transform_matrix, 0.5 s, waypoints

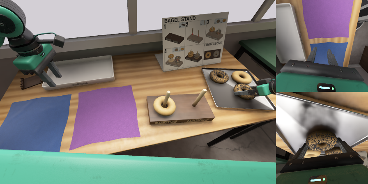R 550 -566 26, 50 20 -84, -37 93 0, 103. L 421 327 214, -1 -1 -100, -100 1 1, 38. Base. Camera 128 2 538, 60 3 -80, 4 -100 0
right matrix: -0.779 -0.373 0.503 0.550 -0.315 0.928 0.200 -0.566 -0.541 -0.003 -0.841 0.026; gripper: 0.103
left matrix: -0.007 -1.000 -0.010 0.421 -1.000 0.007 -0.009 0.327 0.009 0.010 -1.000 0.214; gripper: 0.038
base: 0.000 0.000 0.000

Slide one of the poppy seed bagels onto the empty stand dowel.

right matrix: -0.759 -0.422 0.497 0.546 -0.356 0.907 0.226 -0.554 -0.546 -0.005 -0.838 0.054; gripper: 0.099
left matrix: -0.007 -1.000 -0.009 0.421 -1.000 0.007 -0.009 0.327 0.009 0.009 -1.000 0.214
